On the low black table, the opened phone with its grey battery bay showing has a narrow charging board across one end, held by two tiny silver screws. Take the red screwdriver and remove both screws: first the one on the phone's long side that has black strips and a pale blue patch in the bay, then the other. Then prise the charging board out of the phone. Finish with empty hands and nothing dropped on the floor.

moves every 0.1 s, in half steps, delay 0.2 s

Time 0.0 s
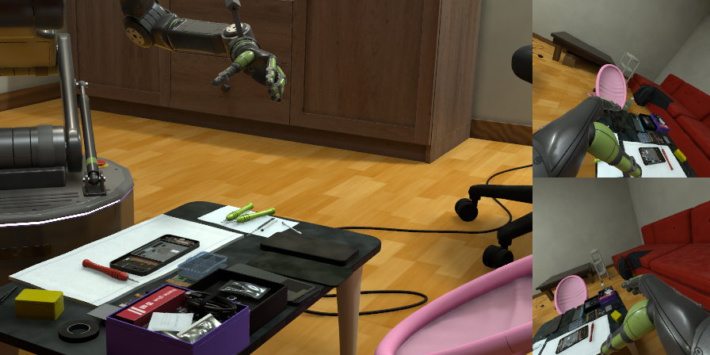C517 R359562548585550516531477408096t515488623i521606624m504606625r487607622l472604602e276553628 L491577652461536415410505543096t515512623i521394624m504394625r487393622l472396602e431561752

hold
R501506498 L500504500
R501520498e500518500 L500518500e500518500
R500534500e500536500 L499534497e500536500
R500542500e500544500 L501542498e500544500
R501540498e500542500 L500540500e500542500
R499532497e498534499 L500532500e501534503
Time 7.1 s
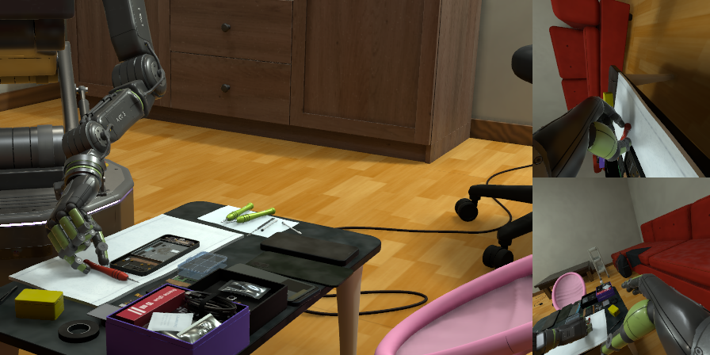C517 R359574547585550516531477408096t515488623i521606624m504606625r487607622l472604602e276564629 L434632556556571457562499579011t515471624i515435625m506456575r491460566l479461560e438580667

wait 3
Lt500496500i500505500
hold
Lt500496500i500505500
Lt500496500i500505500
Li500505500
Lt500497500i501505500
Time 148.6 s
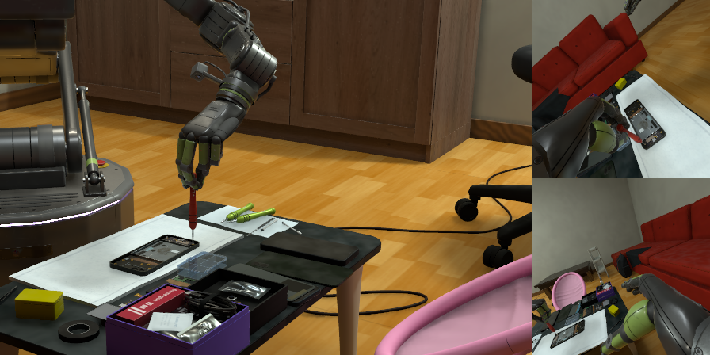C517 R359574547585550516531477408096t515488623i521606624m504606625r487607622l472604602e276565629 L472606583490599491553513584000t513459624i524444626m506447625r489457556l478458551e481555679

L496500502498446499500
L496500502500446500500
L496500502500446500500
L494502501500446500500
L496500500498446499500
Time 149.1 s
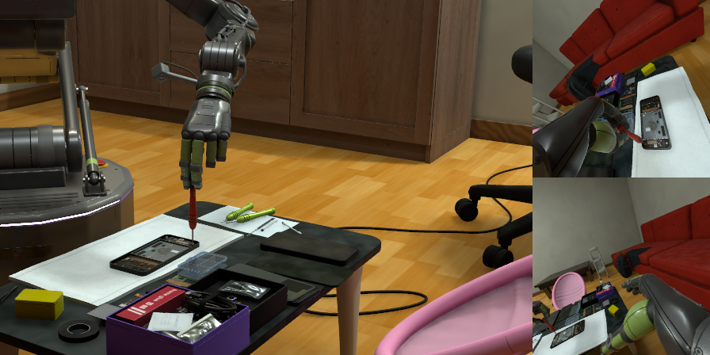C517 R359574547585550516531477408096t515488623i521606624m504606625r487607622l472604602e276565629 L472606583495599487510513599000t513459624i524444626m506447625r489457556l478458551e483556688

L497500498498446499500
L496500500501446498500
L496500500501446498500
L497500498501446498500
L497500498501446498500
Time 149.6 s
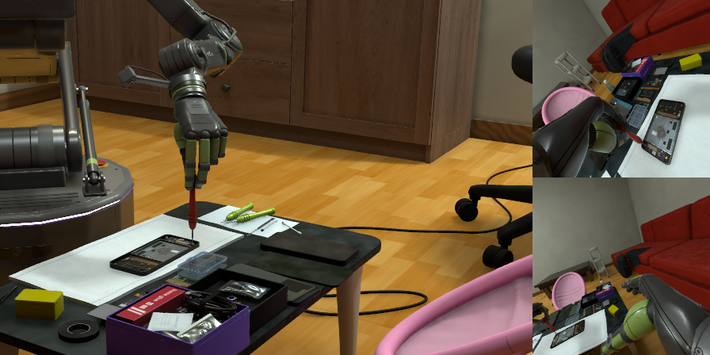C517 R359574547585550516531477408096t515488623i521606624m504606625r487607622l472604602e276564629 L471606583502599486456514589000t513459624i524444626m506447625r489457556l478458551e474567687

L495498497501446498500
L495498497500448500500e456516453
L497500498500448500500
L497498498501446498500
L497498498503446499500
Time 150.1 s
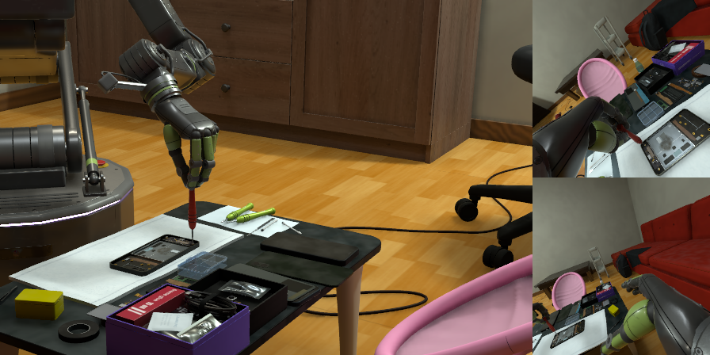C517 R359574547585550516531477408096t515488623i521606624m504606625r487607622l472604602e276565629 L470606583508599488418513556000t513459624i524444626m506447625r489457556l478458551e461574677

L497498498502448501500
L497498498500448500500t503492497m500503498
L498498499501446498500
L499498497501448498500
L499498497500448500500
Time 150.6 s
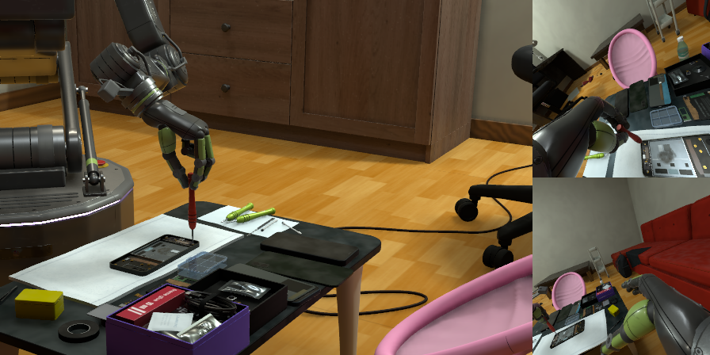C517 R359574547585550516531477408096t515488623i521606624m504606625r487607622l472604602e276565629 L470606583512599493402513514000t513459624i524444626m506447625r489457556l478458551e448574663

L500498500500446500500
L501496498500446500500
L499498497500448500500
L501498498500450500500
L501498498500460500500
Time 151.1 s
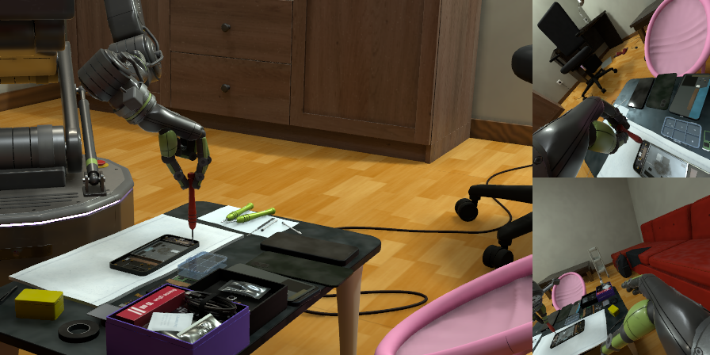C517 R359574547585550516531477408096t515488623i521606624m504606625r487607622l472604602e276565629 L470606582514599501410513459000t513460624i524444626m506447624r489457556l478458551e437566648

L501498498500472500500
L502498501500486500500
hold
hold
hold
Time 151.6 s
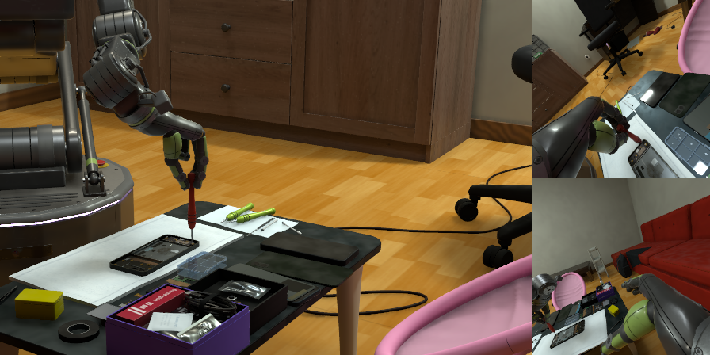C517 R359574547585550516531477408096t515488623i521606624m504606625r487607622l472604602e276565629 L470606582513599506427513433000t513460624i524444626m506447624r489457556l478458551e433555637

hold
hold
L502500501
hold
L502498501
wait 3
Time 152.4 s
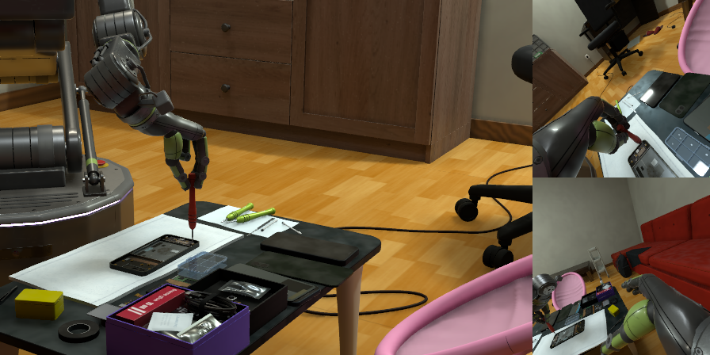C517 R359574547585550516531477408096t515488623i521606624m504606625r487607622l472604602e276565629 L470606582512599506427513433000t513460624i524444626m506447624r489457556l478458551e434555637

L502492501
L502486501500504500500
L498486503497522501500
L496490507494542498500e524566560
L498494506496564500500
L501496506499582502500
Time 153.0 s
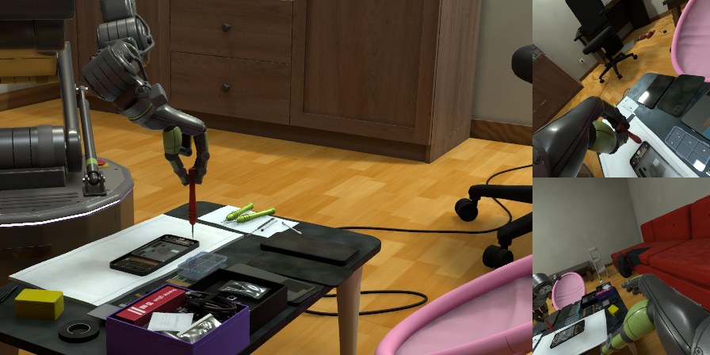C517 R359574547585550516531477408096t515488623i521606624m504606625r487607622l472604602e276565629 L470604582513599503420512441000t513460624i524444626m506447624r489457556l478458551e435558640

L501498506499590502500
L502498504500590500500
L503498502500590500500e573518586
L503498502499592502500
L505498503499590502500
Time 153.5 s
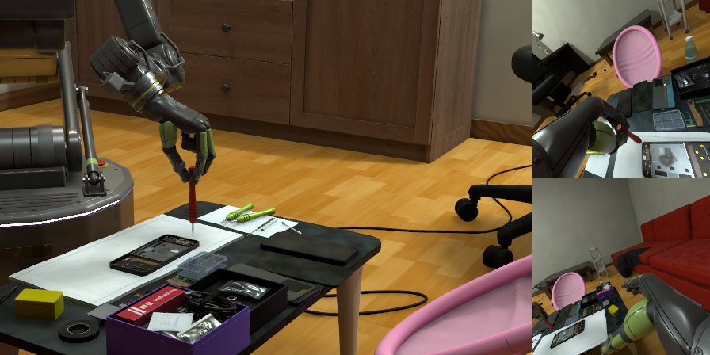C517 R359574547585550516531477408096t515488623i521606624m504606625r487607622l472604602e276565629 L470604583511599493401512507000t513460624i524444626m506447624r489457556l478458551e448574663

L507498504499588502500t502491498m500502500
L508498503499590502500e582460566
L509498501499590502500e583444552
L509496501498588503500
L510494499498582503500
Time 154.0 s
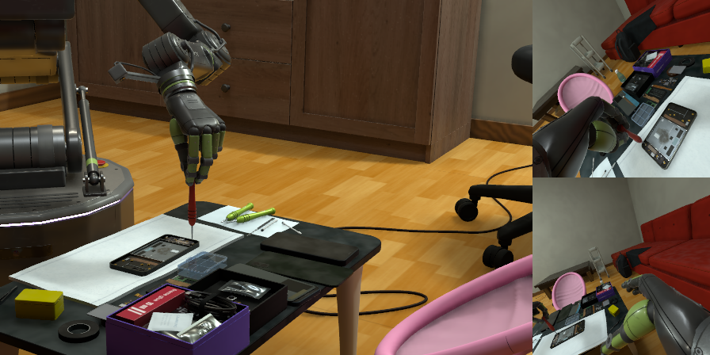C517 R359574547585550516531477408096t515488623i521606624m504606625r487607622l472604602e276565629 L471604583501599487449511585000t513460624i524444626m506447625r489457556l478458551e469570684

L509494496498578503500
L509494494498574503500
L509494494499572502500
L506496494499572502500
L503498495499574502500
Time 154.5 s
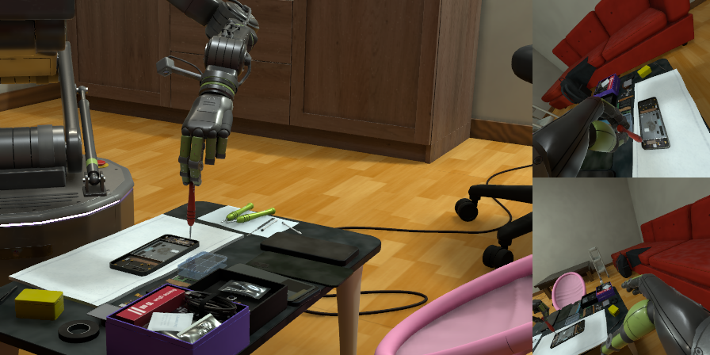C517 R359574547585550516531477408096t515488623i521606624m504606625r487607622l472604602e276565629 L472604583491599491522511597000t513460624i524444626m506447625r489457556l478458551e483555687

L502498494499576502500
L500500496499578502500
L499502497500570500500
L500502496498554499500
L501500498498534499500
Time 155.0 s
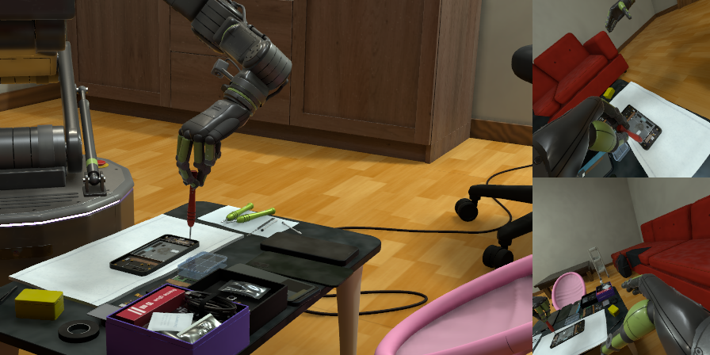C517 R359574547585550516531477408096t515488623i521606624m504606625r487607622l472604602e276565629 L472605582486599498580512559000t513460624i524444626m506447625r489457556l478458551e478551667

hold
hold
hold
L500498500
L500498500499500494500
L499498502496500491500
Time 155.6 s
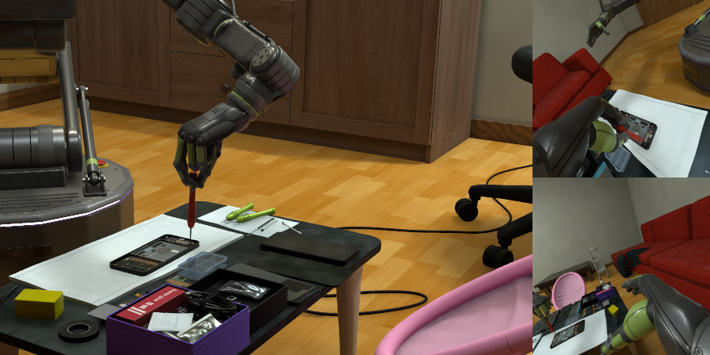C517 R359574547585550516531477408096t515488623i521606624m504606625r487607622l472604602e276565629 L472605582486599501590513541000t513460624i524444626m506447625r489457556l478458551e471546653

L498498503
L499498502498500499500
hold
hold
L499496502
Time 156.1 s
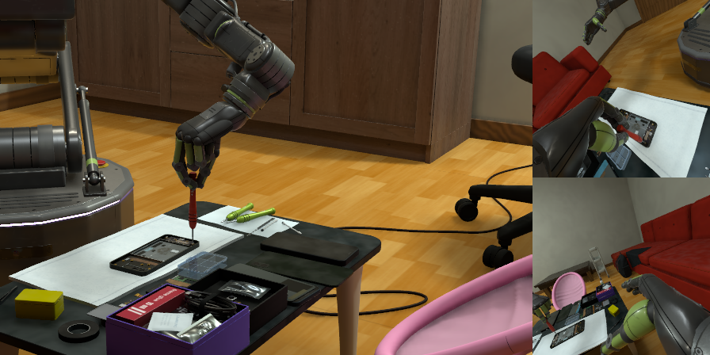C517 R359574547585550516531477408096t515488623i521606624m504606625r487607622l472604602e276565629 L472605582490600499591509541000t513460624i524444626m506447625r489457556l478458551e473547656

hold
hold
L498498499
hold
L500500500
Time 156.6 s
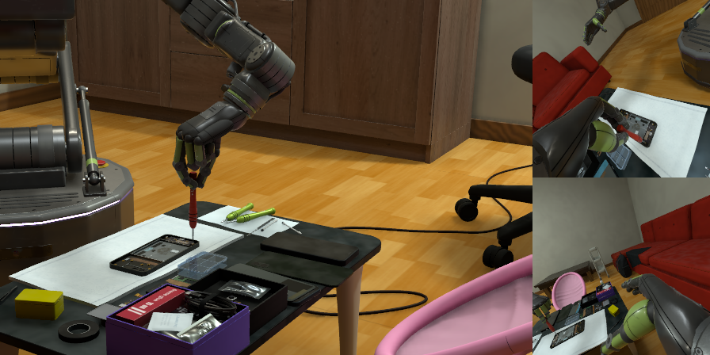C517 R359574547585550516531477408096t515488623i521606624m504606625r487607622l472604602e276565629 L472605582490600499591509541000t513460624i524444626m506447625r489457556l478458551e473547656

L499502502
hold
hold
hold
L502500501500488500500
L501500503500474500500
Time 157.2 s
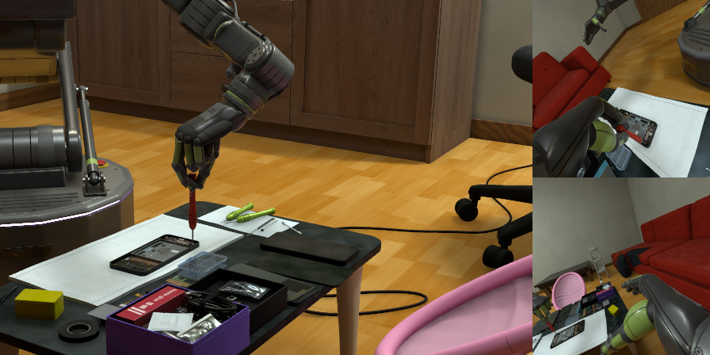C517 R359574547585550516531477408096t515488623i521606624m504606625r487607622l472604602e276565629 L472606582490600499591509541000t513460624i524444626m506447625r489457556l478458551e473547656

L500500504499460502500
L500500504499450502500e531522571
L500500504500446500500
L498500503500446500500
L498500503500446500500
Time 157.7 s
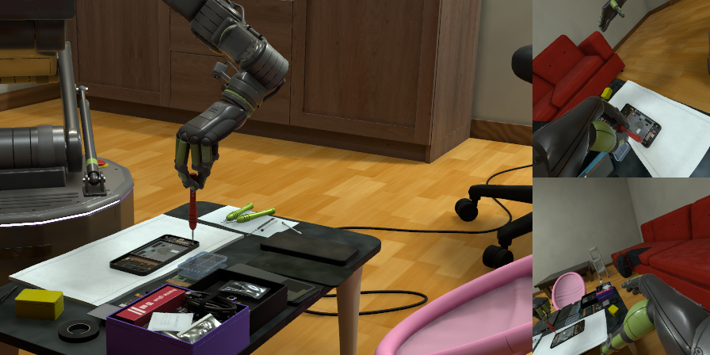C517 R359574547585550516531477408096t515488623i521606624m504606625r487607622l472604602e276565629 L472606582490599496576510565000t513460624i524444626m506447625r489457556l478458551e478552668

L498500503500446500500
L498500503498448499500
L498500503498448499500
L496502502500446500500
L496502502500446500500
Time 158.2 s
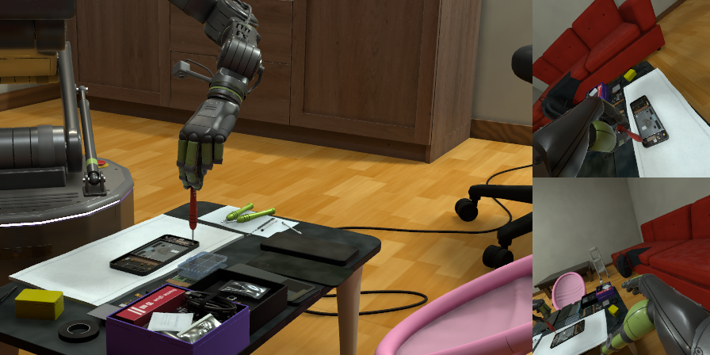C517 R359574547585550516531477408096t515488623i521606624m504606625r487607622l472604602e276565629 L472606583494600492535509593000t513460624i524444626m506447625r489457556l478458551e483554683

L497500501500446500500
L497500501500446500500
L497500501500446500500
L496500500500446500500
L496500500500446500500
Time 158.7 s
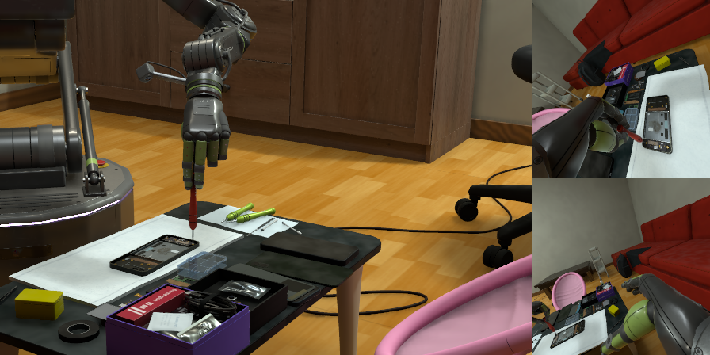C517 R359574547585550516531477408096t515488623i521606624m504606625r487607622l472604602e276565629 L472606583498599490485510598000t513460624i524444626m506447625r489457556l478458551e481558687

L497500498501446498500
L498500499503446499500
L496500500502446501500i498507497m499503498
L496500500500446500500
L497500498501446498500e458514455
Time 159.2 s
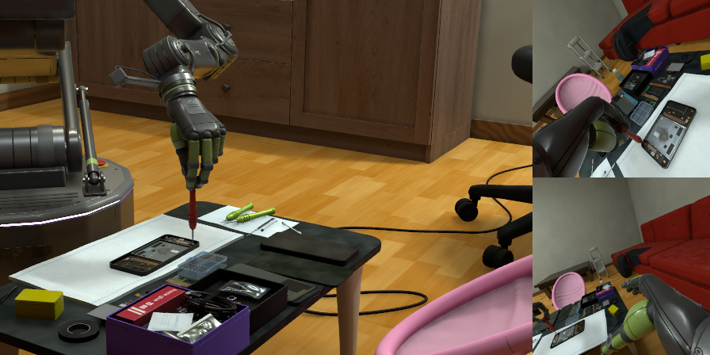C517 R359574547585550516531477408096t515488623i521606624m504606625r487607622l472604602e276565629 L471606583503599490439510579000t513460624i524444626m506447625r489457556l478458551e471567682

L497498498503446499500
L498498499503448499500m501501499
L498500499501448498500
L498498499501446498500
L497498498500446500500
